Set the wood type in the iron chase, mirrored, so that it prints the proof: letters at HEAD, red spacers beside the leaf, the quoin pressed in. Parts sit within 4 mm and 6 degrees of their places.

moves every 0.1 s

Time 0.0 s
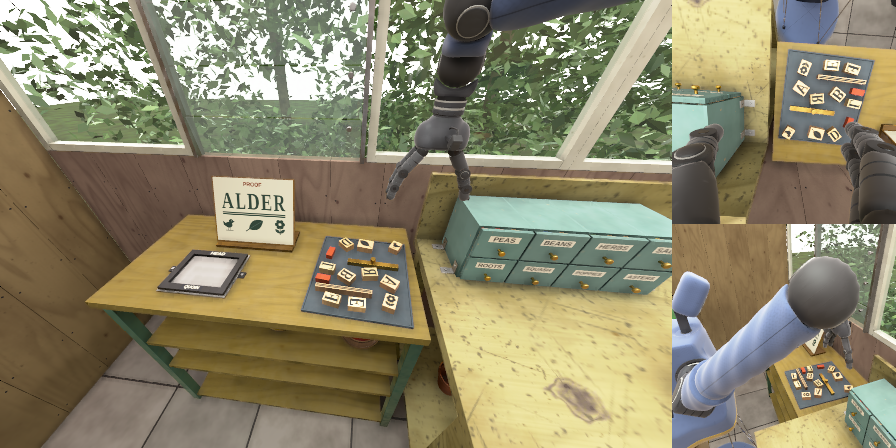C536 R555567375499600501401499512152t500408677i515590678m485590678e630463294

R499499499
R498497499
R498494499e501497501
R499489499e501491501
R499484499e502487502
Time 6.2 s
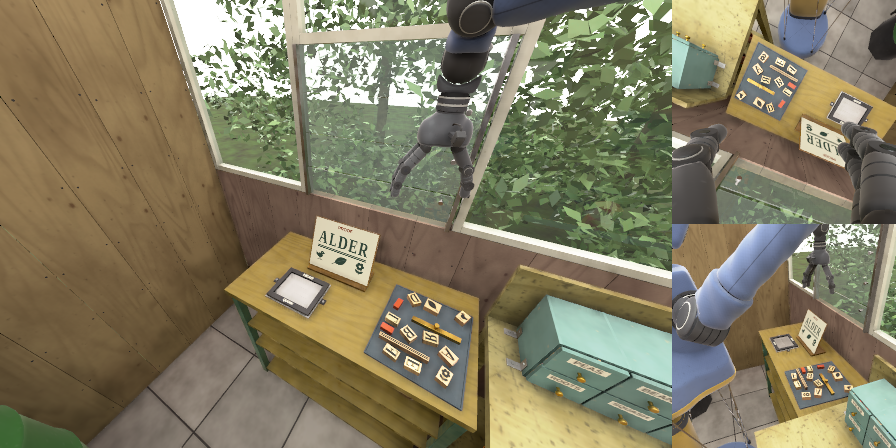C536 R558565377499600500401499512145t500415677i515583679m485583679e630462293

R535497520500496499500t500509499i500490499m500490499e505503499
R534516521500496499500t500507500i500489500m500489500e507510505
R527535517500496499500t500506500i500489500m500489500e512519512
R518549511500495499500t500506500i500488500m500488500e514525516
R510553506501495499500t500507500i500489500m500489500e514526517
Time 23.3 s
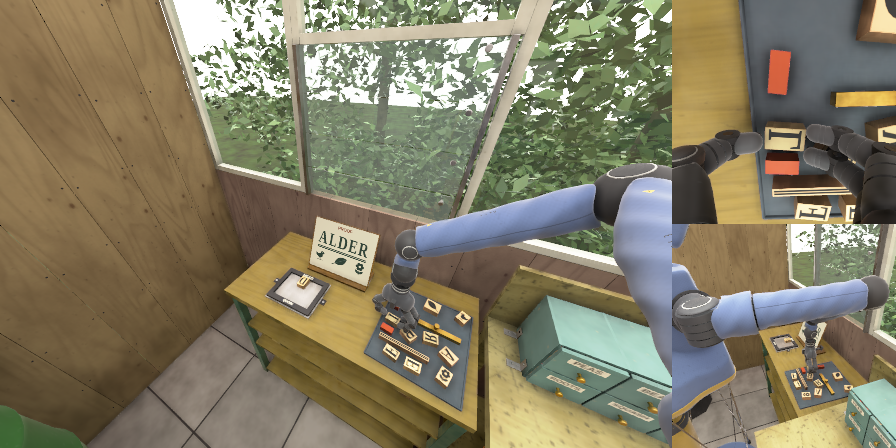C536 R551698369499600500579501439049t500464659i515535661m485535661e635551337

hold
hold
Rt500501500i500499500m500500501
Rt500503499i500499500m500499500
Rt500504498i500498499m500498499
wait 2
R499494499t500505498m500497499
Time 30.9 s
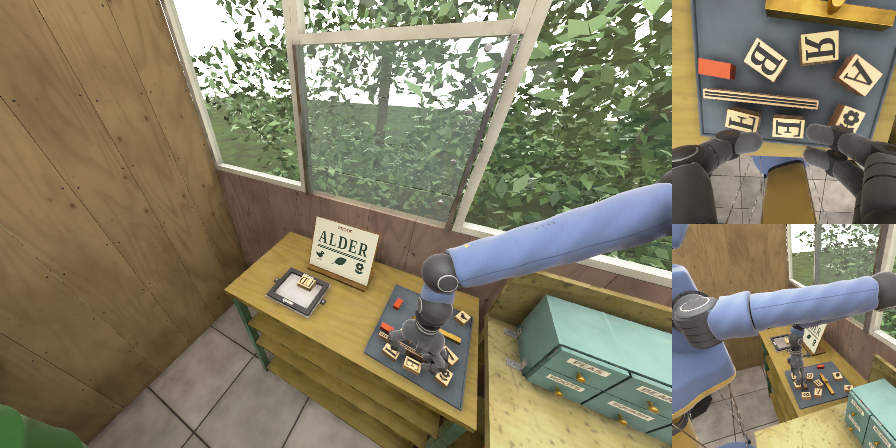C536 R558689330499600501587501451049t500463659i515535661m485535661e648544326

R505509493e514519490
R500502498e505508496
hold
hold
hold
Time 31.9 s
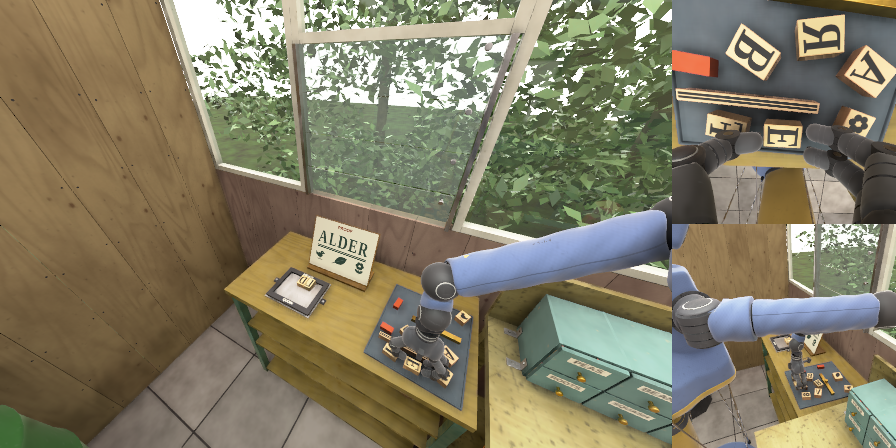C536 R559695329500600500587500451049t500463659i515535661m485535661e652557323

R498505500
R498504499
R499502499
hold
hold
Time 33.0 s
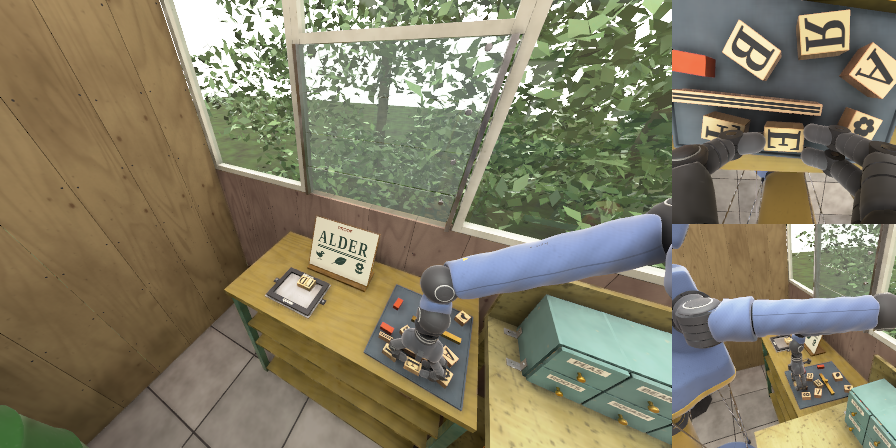C536 R559698329500600500587500451042t500467659i515531660m485531660e653559323

R499499499t500505499i500498499m500498499
Rt500506498
hold
R499497499i500497499m500497499
R499488499
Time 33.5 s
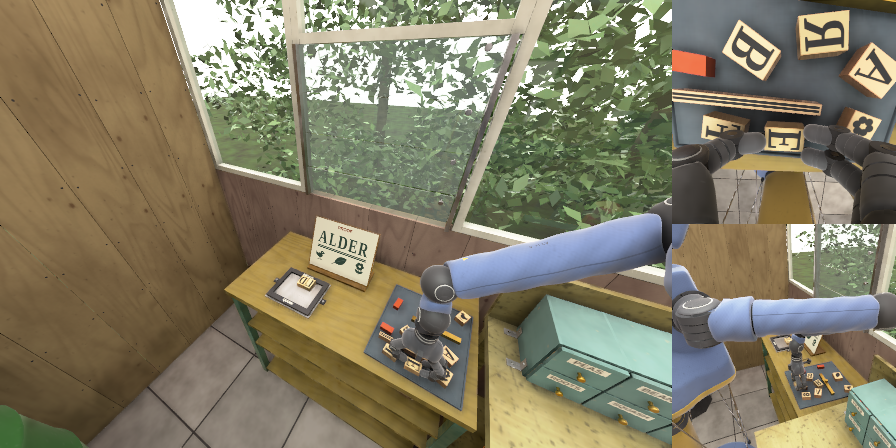C536 R559697329500600500587500451041t500468659i515532660m485532660e653559323

R496477502500501500500t500506498i500496499m500496499
R484470512500506500500
R471469522500512500500
R459478533500517499500e464487530
R452490538500519499500e456493535
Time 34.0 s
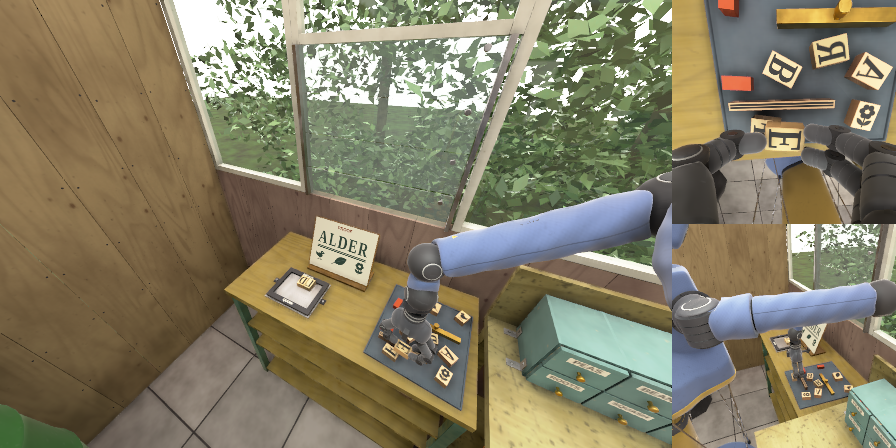C536 R547684339500600500577500437041t500468659i515532660m485532661e643550332

R450496541500520500500e456500532
R450498540500521500500e456505529
R451499539501521500500e458507526
R451499539501521500500e456507524
R450498540501521500500
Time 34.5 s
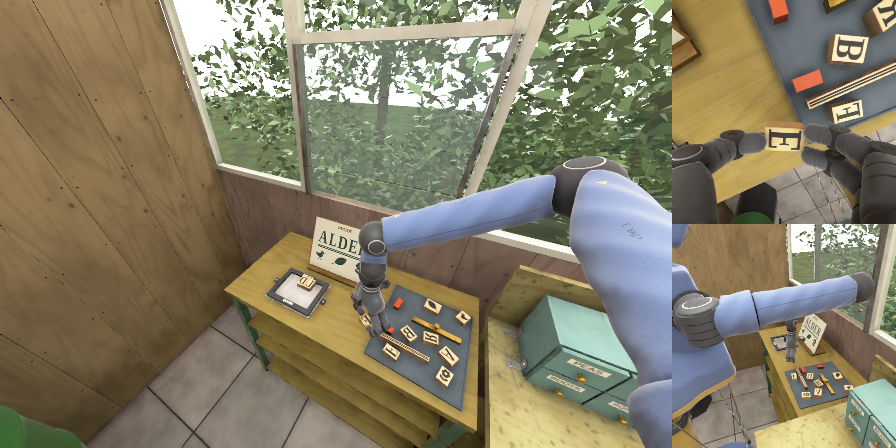C536 R521684361500600499547499412041t500468659i515532660m485532661e617552348

R450499540501520500500
R450499540502520500500
R451499540502521500500
R451499541502521500500
R450499540501520500500e450510513
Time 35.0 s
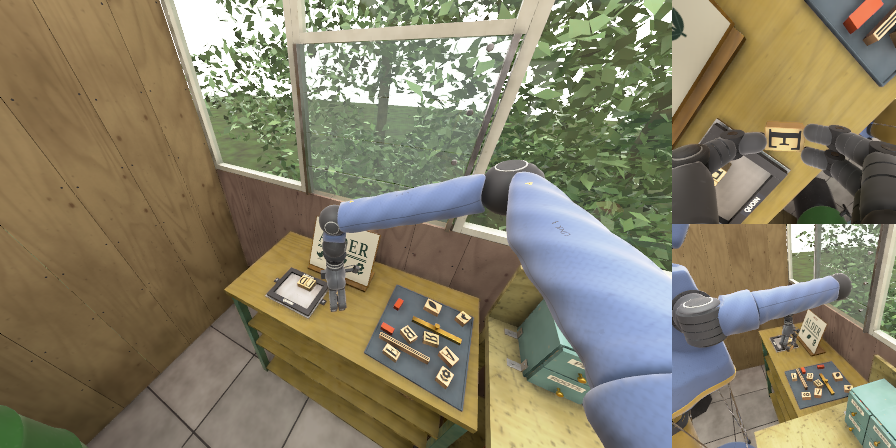C536 R494683384500600499508499400041t500468659i515532660m485532661e591557358

R450499539501520500500e444496512
R451498540502521500500e442493509
R450498541502521500500
R451502539502520500500
R453503539502519500500
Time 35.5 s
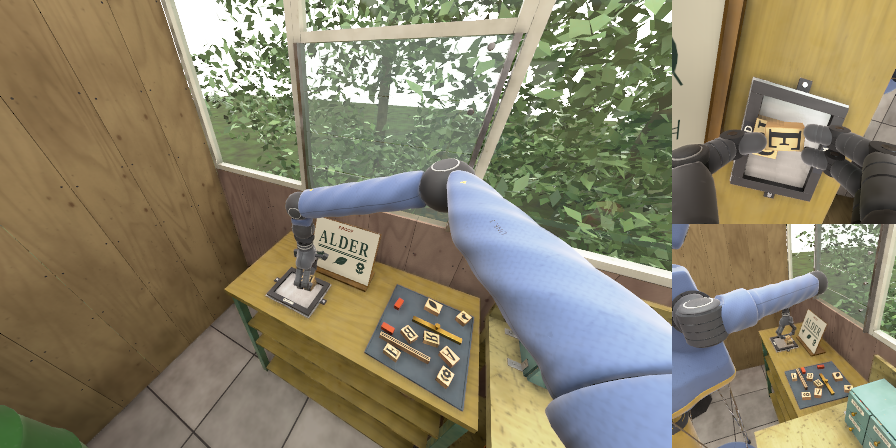C536 R468683406500600499469499405041t500468659i515532660m485532661e559559363

R457507535502517500500e442517497
R469512524502511500500e455517496
R482514514502505500500e473515495
R494510506e487510498
hold
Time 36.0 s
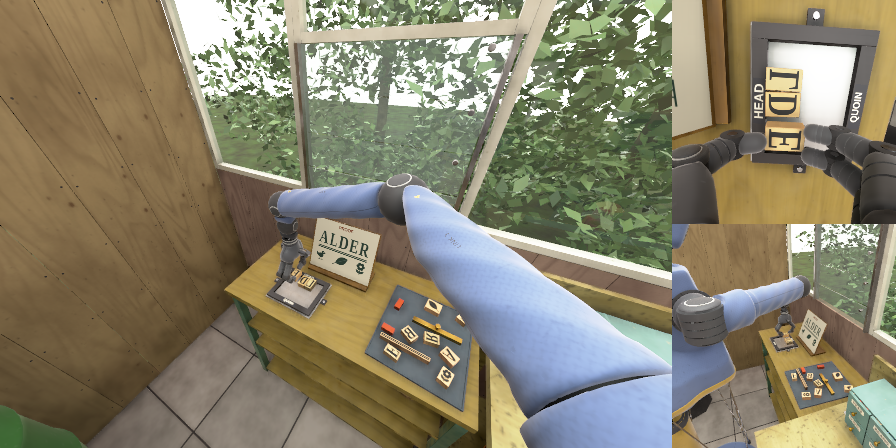C536 R454689418500600499452500412041t500468659i515532660m485532661e538566361

R501499499501500501500
hold
hold
R500500499
R501502499499501500500
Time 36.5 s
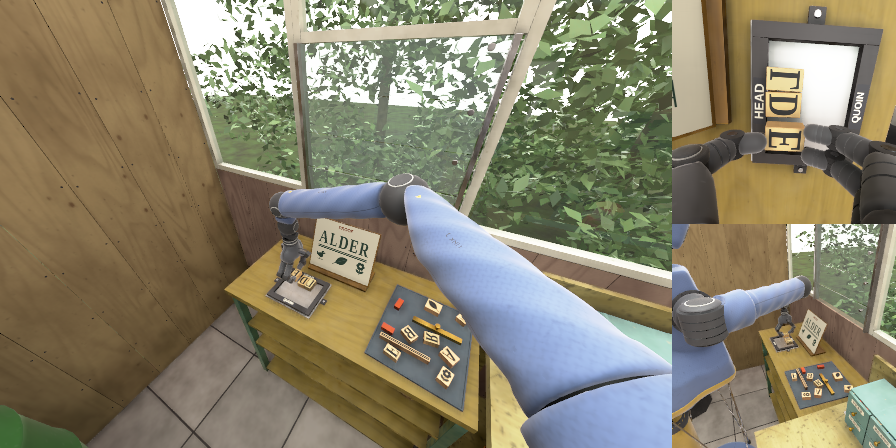C536 R453690418499600500452500412041t500468659i515532660m485532661e539566361

R501504500
R500504500
R499504499
R499504498
R500504498
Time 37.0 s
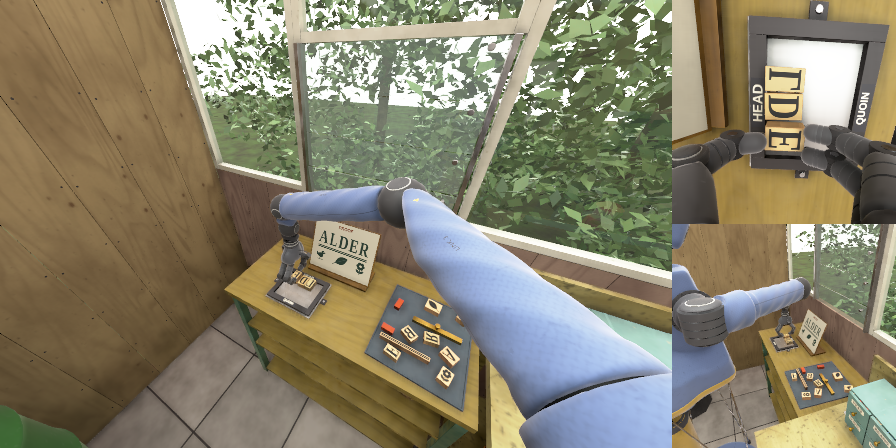C536 R454693418499600499451499413041t500468659i515532660m485532661e538568361

R500504499
R500504499
R500504499
R500503499
R501502498
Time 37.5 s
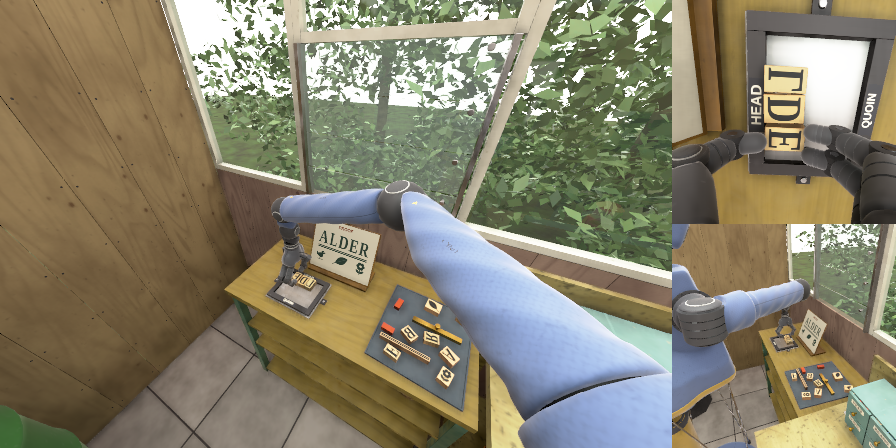C536 R454695419499600499451499413041t500468659i515532660m485532661e538570361

R501502498
R501502498
R501501499
R502500501
hold
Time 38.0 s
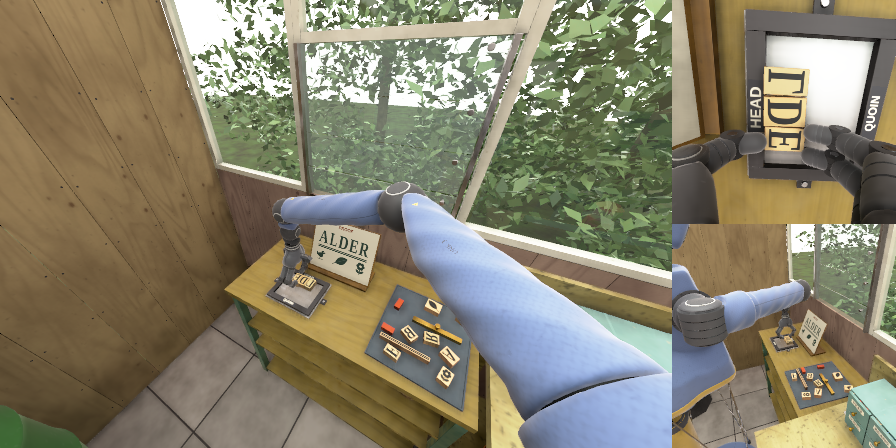C536 R455697419499600499451499413041t500468659i515532660m485532660e538571361

hold
hold
Rt500503498i500498499m500498499
R499498499t500501500i500499500m500499500
Rt500498500i500502500m500502500
R500496499t500497500i500503500m500503500
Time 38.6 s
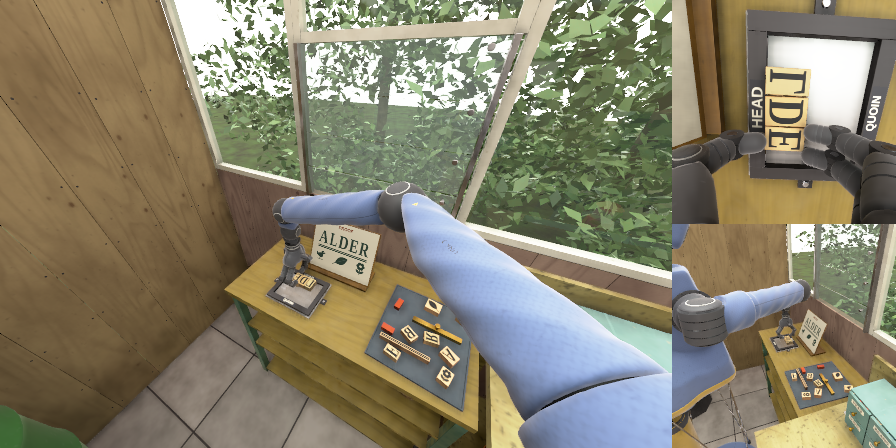C536 R455696419499600499451499413043t500467659i515532661m485532660e538571361

R501488498t500496500i500504501m500504501
R504479496500501500500i500502500m500502500
R518474490500506500500e523483505
R533473482500511500500e541473505
R545480475500514500500e554478503
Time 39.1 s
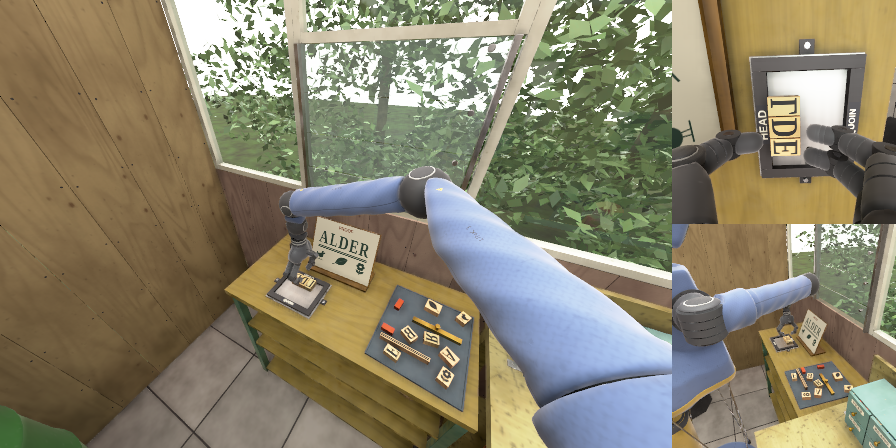C536 R465686413500600500442500419048t500464659i515535661m485535661e551562362

R551490471500516500500e560492501
R553497470499517500500e561501497
R553498472499517500500e559500494
R553500471499517500500
R553499470499517499500e552488490
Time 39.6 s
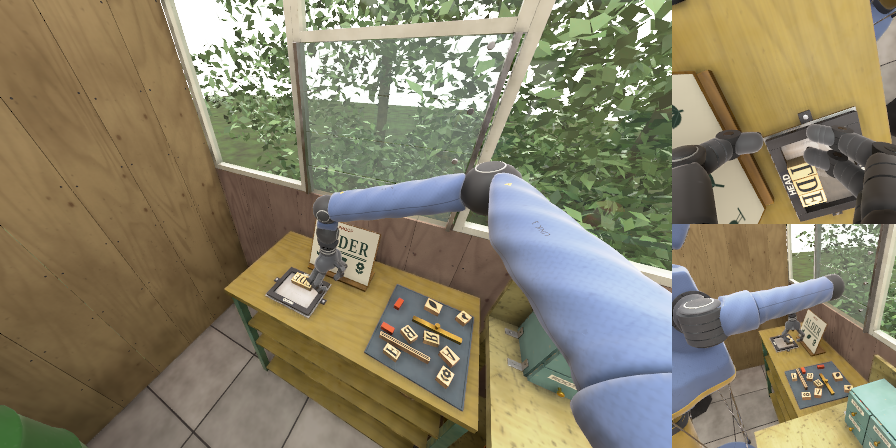C536 R494684397499600501419500441049t500464659i515535661m485535661e584558359

R553499470499517499500
R552499470499517499500
R552501470498517500500e555505481
R552499471499517500500
R552499471499517499500
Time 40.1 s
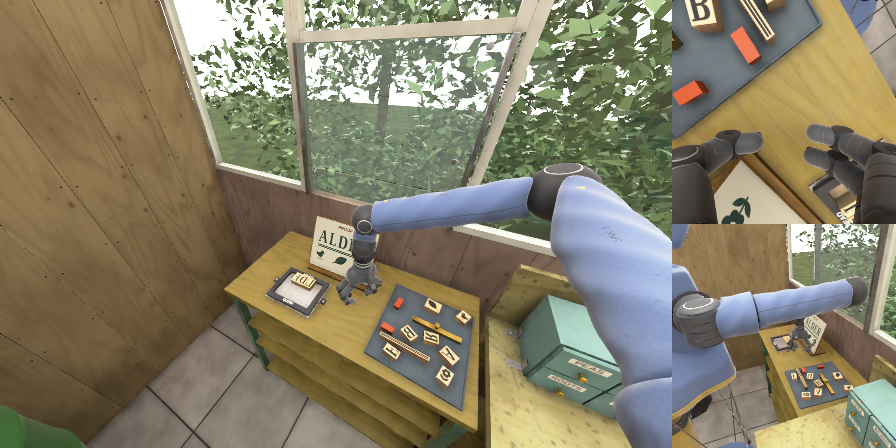C536 R522684382499600501404499471049t500464659i515535661m485535661e614556350

R552498471499517499500e552500474
R552499470499516500500
R551499471500516499500
R552500471499517499500
R551499471499517500500
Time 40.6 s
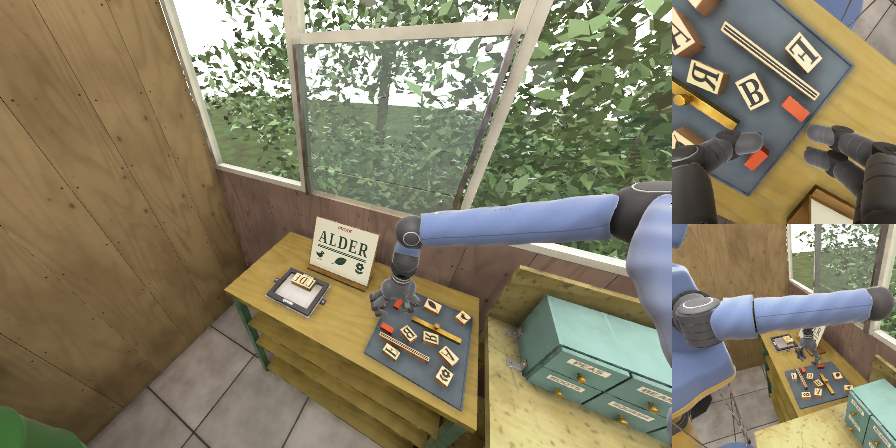C536 R549684368500600500400500499049t500464659i515535661m485535661e642558332

R551499471499517500500
R551500471500516499500
R548504473500515499500e537497460
R543508475499513499500e533498463
R529511483499509499500e522504474
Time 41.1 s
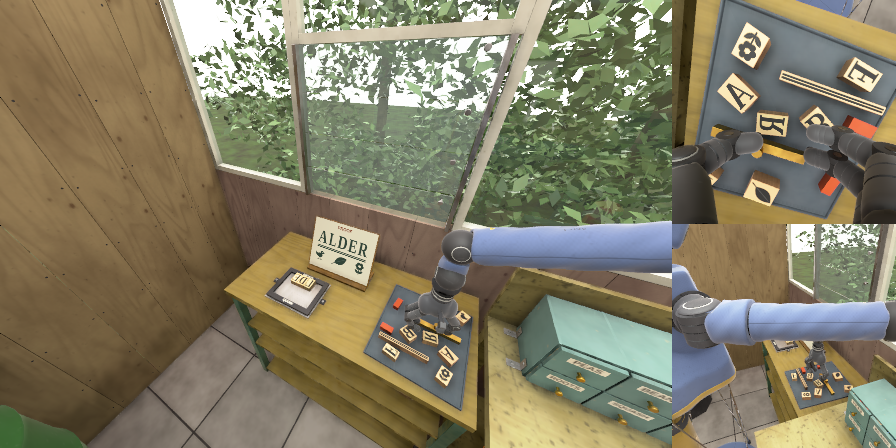C536 R576686353500600500404499529049t500464659i515535661m485535661e664558309

R516513490
R506509496500501499500
R501502499
R499498499500500500500
hold
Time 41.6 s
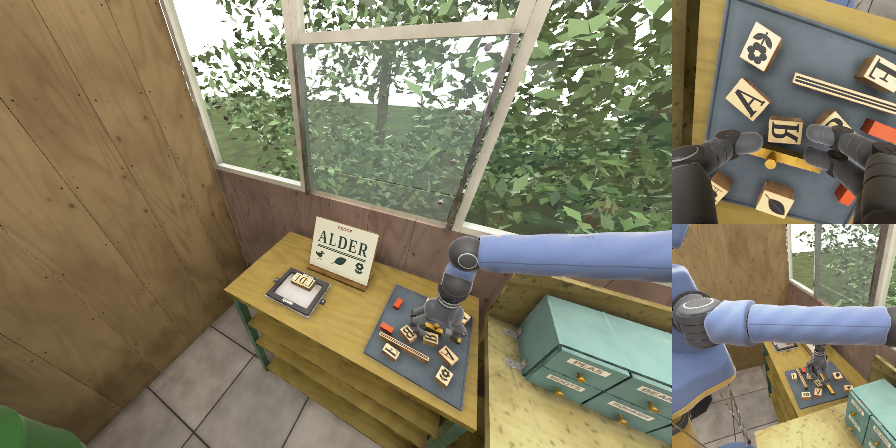C536 R581690350500600500405500532049t500464659i515535661m485535661e668560305

R499500499
R498506499500501500500
R498512499500502500500
R498512499
R499509499
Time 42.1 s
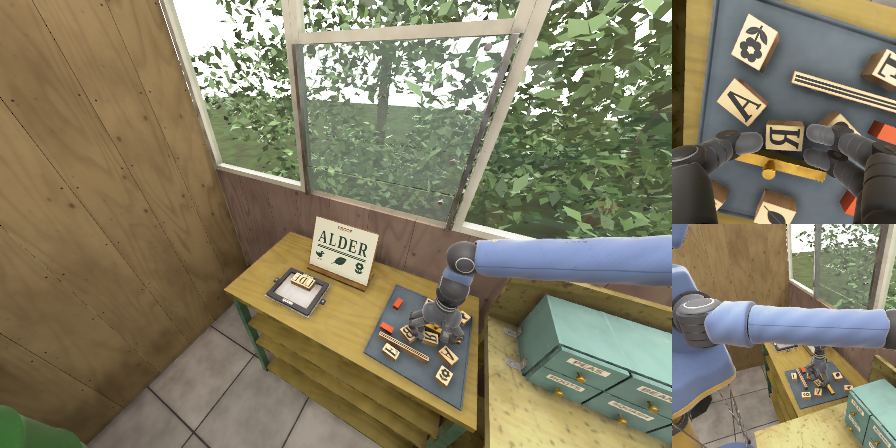C536 R580695350500600500406500534049t500464659i515535661m485535661e667563306

R499507499
R499504499
R499501499
hold
R499499499
hold
Rt500504499i500496499m500496499
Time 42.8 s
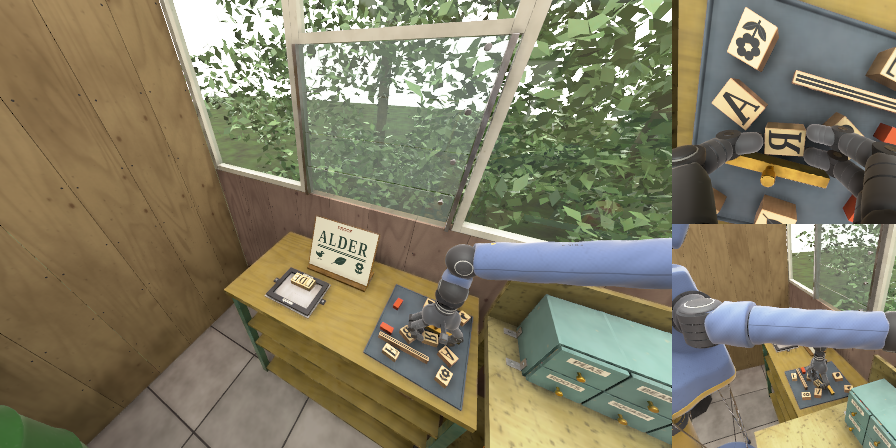C536 R580698350500600500406500534048t500464659i515535661m485535661e667564306

Ri500495499m500495499
Rt500504500
Rt500506500i500495500m500495500
Rt500503500i500499500m500499500
Rt500504498i500498499m500498499
hold
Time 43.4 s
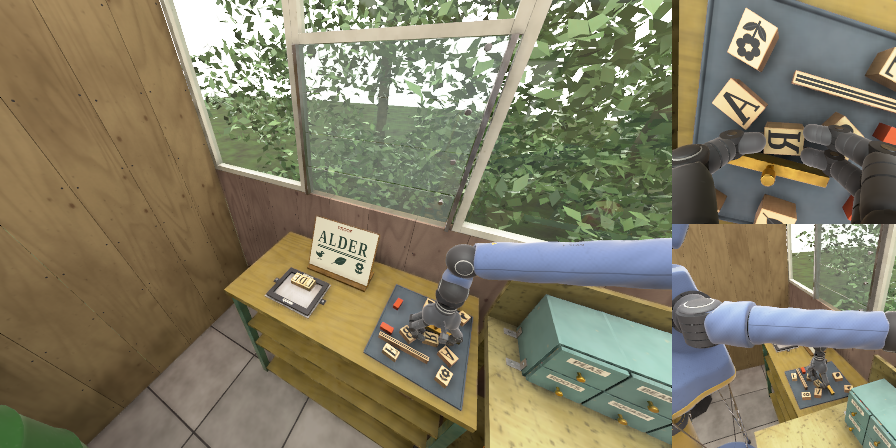C536 R580697350500600500406500534042t500467659i515531660m485531660e667564306

hold
R499498499t500505498
R499489499
R496479501
R485471506500497500500t500506498i500496499m500496499
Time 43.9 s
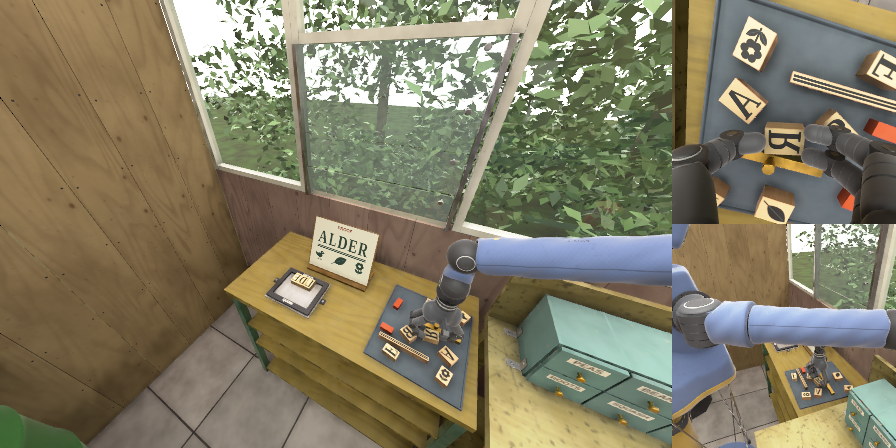C536 R579692351500600500406500534042t500468659i515532660m485532660e667562306

R472469513500492499500
R460476521500488499500
R450487526500485500500e460490543
R447495527500484500500e456493544
R447497527500484500500e454498541
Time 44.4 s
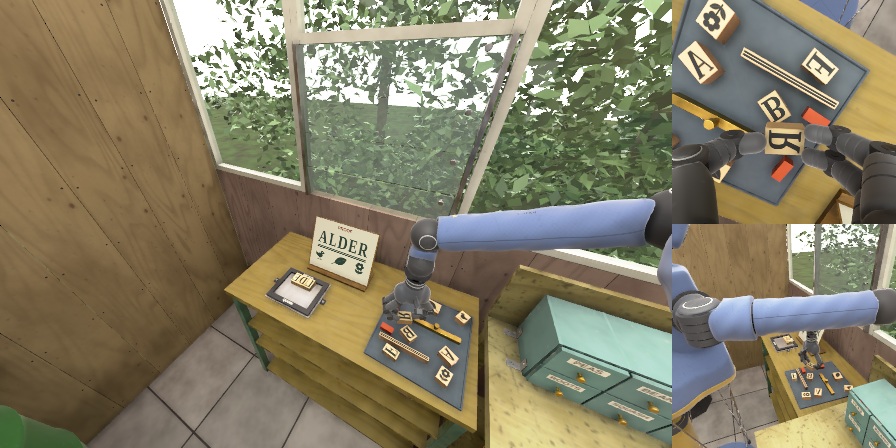C536 R555684364500600500400500508041t500468659i515532660m485532660e650556325

R447498526500484500500
R447498526500484500500
R447498527500484500500e452499533
R447499526500484500500e452499530
R447499527501484501500e451499526
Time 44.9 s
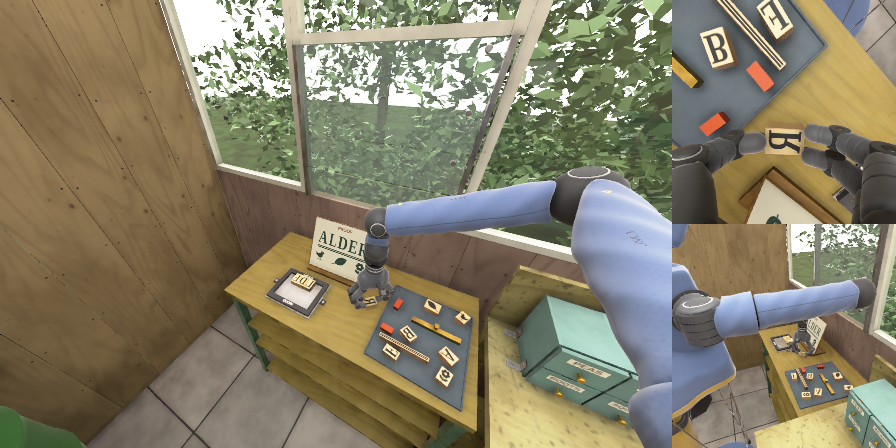C536 R527684379501600499403500477041t500468659i515532660m485532660e623556345

R447500526501484501500
R447498527501484500500
R447499526501484500500
R447498527501484501500e447500516
R447498526501484501500e446498515
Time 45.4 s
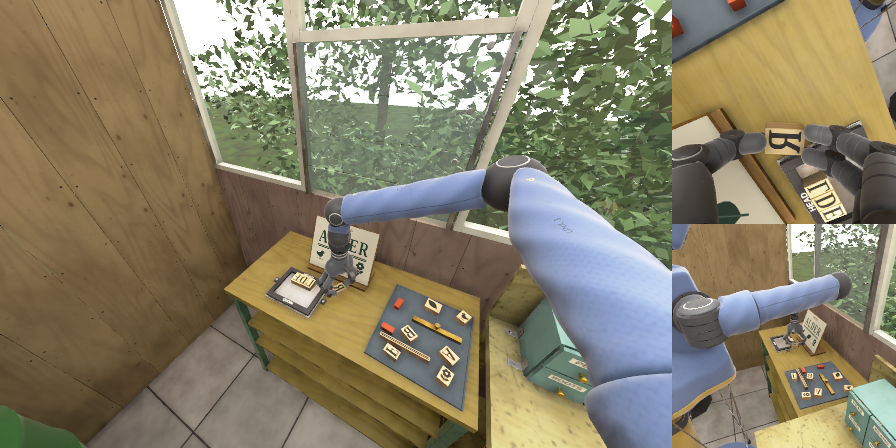C536 R498682394500600499414500448041t500468659i515532660m485532660e593553357

R448498526501484500500e445500513
R447497527501484500500e441500510
R447501526501484500500e439503507
R447499527501484500500e440503505
R447497528501484501500e439501502
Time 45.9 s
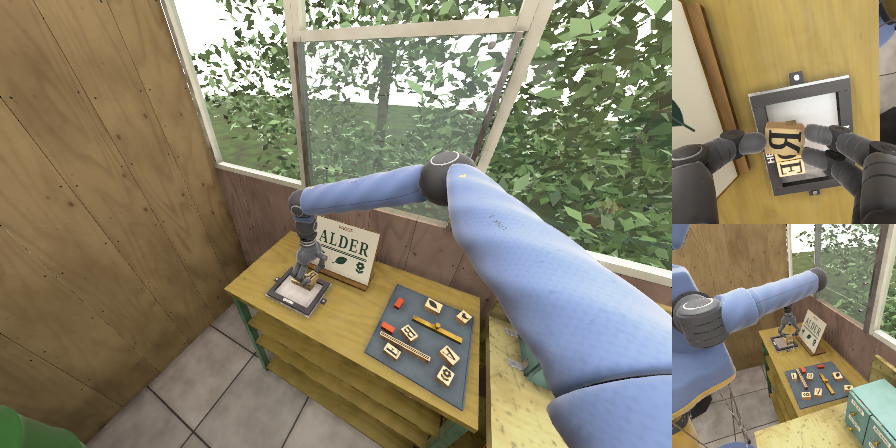C536 R469683410500600499434499425041t500468659i515532660m485532660e561554362

R448500526501485501500
R451505524502486500500
R455508522502488500500
R469512516501492500500
R483514508501496500500
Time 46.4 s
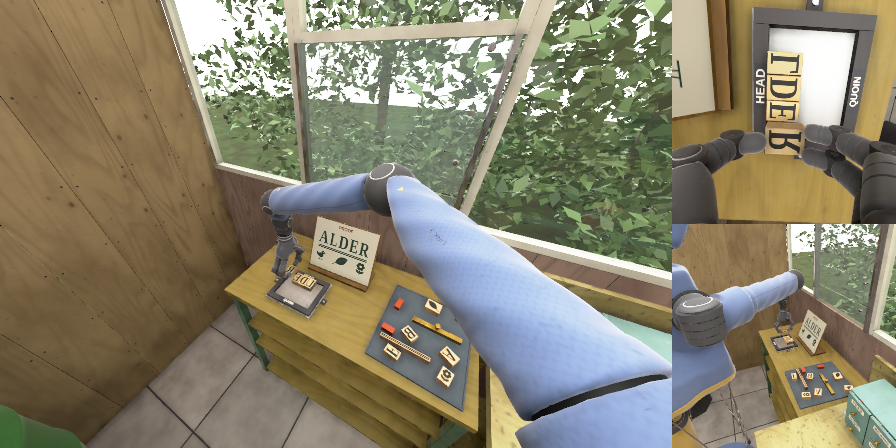C536 R448688422501600499452499412041t500468659i515532660m485532660e529559360

R494509503
hold
hold
R501499498
hold
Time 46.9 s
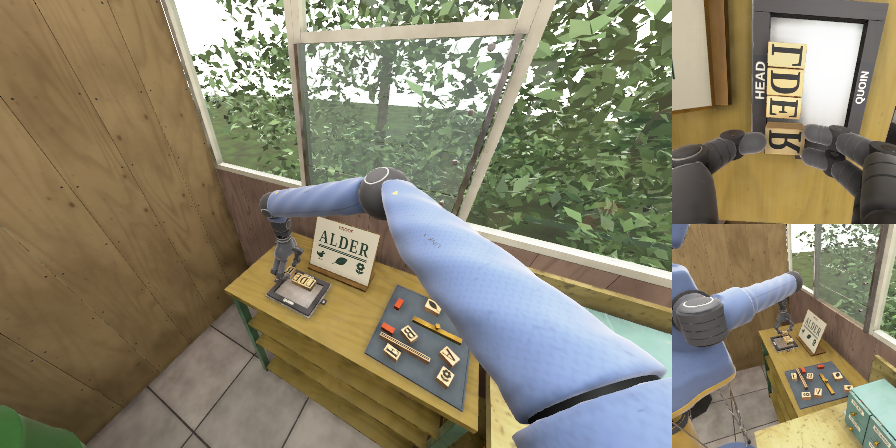C536 R447689422500600500453500412041t500468659i515532660m485532660e526561359

hold
R500500499500500501500
R500502500498500502500
R501503500
R501503499
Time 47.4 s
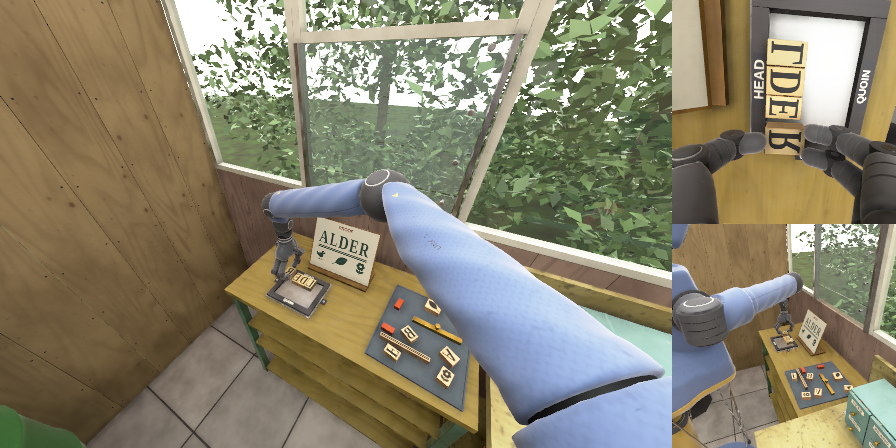C536 R447691422499600498453498412041t500468659i515532660m485532660e527563359

R500503499
R500502499
R500502499
R500503499
R501502498
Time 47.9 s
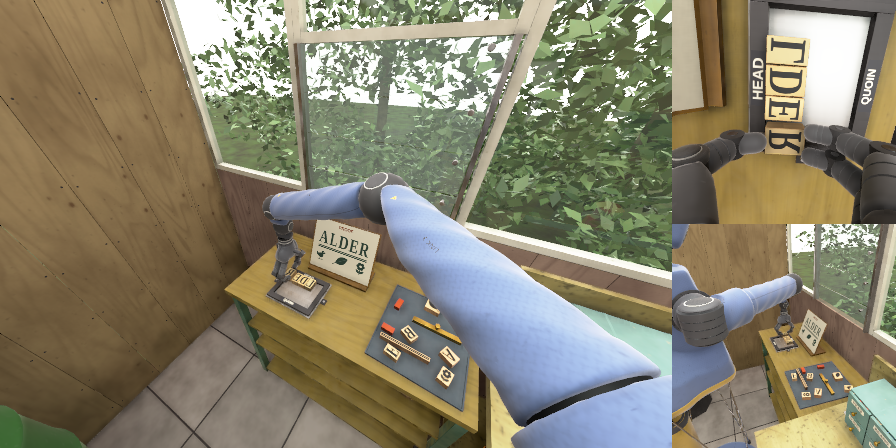C536 R447693422499600498453498412041t500468659i515532660m485532660e526564359

R502500498
R503499498
R503499497
R502500497
R501501498
